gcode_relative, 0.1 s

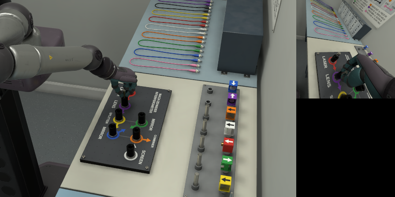R 376 76 73, 2 4 -100, 70 71 5, 4, tips 15 35 124, 23 56 126, 6 52 125, -10 43 56, -22 42 51. Base. Camera 679 -925 915, -16 75 -64, 98 22 0

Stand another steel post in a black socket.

G91 G1 X0.1 Y-0.6 Z-1.2 A0.0 B0.0 C0.0 S0.0
M100 (thumb) -0.3 -3.6 1.1
M100 (index) 0.5 4.0 1.3
